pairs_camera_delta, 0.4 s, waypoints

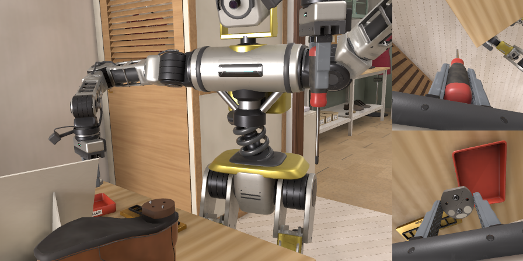R -291 139 1084, 4 98 21, -57 -15 81, 51. L 205 -85 651, 3 98 22, 5 -22 97, 29. Base. Camera 470, -4 -98 -21

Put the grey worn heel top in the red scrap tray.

R: position x=-34 y=+23 z=+51 rotation rx=+0.3 ry=+1.5 rz=+0.7 grip=-8 | L: position x=+0 y=+0 z=+0 rotation rx=-0.1 ry=+0.1 rz=-0.1 grip=-29 | base forward=+0 left=+0 turn_left=+0.0
